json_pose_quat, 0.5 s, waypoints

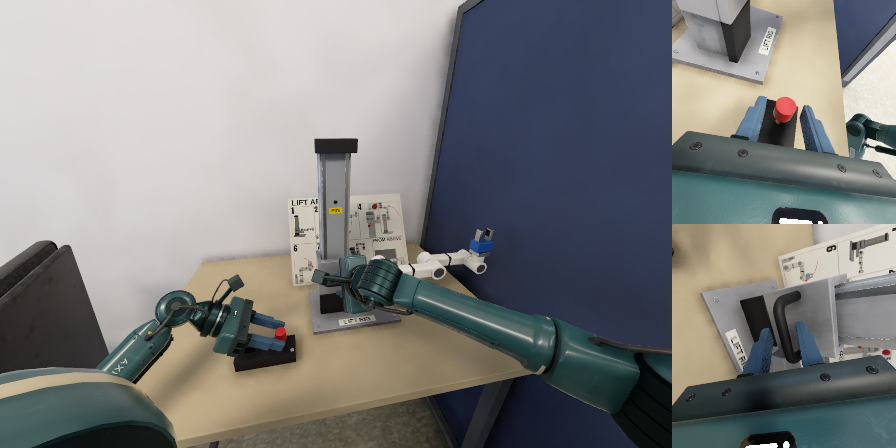R 521 244 134, 53 61 -59, 47 36 80, 31. L 380 328 63, 54 -66 -51, -77 -64 1, 44. Base. Head 28 22. Camera 111 43 482, 82 43 -38, 46 -89 0
{"right": {"position": [0.521, 0.244, 0.134], "rotation": [0.133, 0.361, 0.815, 0.433], "gripper": 0.031}, "left": {"position": [0.380, 0.328, 0.063], "rotation": [0.215, 0.789, -0.366, 0.443], "gripper": 0.044}, "base": [0.000, 0.000, 0.000], "head": [0.481, 0.389]}

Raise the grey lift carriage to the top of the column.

{"right": {"position": [0.521, 0.245, 0.134], "rotation": [0.138, 0.359, 0.814, 0.435], "gripper": 0.000}, "left": {"position": [0.379, 0.327, 0.063], "rotation": [0.211, 0.788, -0.368, 0.446], "gripper": 0.000}, "head": [0.479, 0.389]}
